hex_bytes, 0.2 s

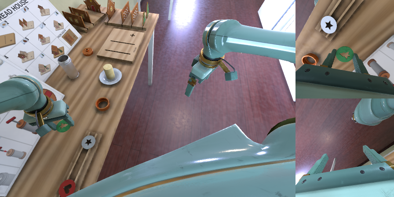R 195 437 339, 0 100 1, -72 1 -70, 110. L -322 506 199, 1 100 -3, -96 0 -26, 52. Base. Camera 589, 0 85 53, 100 0 0

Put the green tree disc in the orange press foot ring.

80080080080080080000080080080080080080092089B8B5677
